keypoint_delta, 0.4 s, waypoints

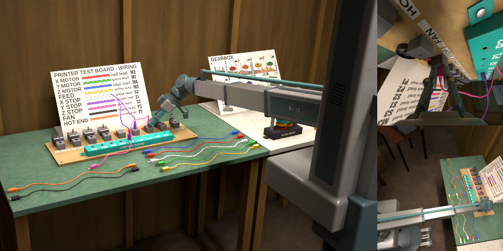R -125 830 1943, -62 78 -1, 2 0 -100, 13. Base. Camera 1691, 2 40 92, 100 -4 0

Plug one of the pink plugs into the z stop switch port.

R500499500499500517499500487 B500500500
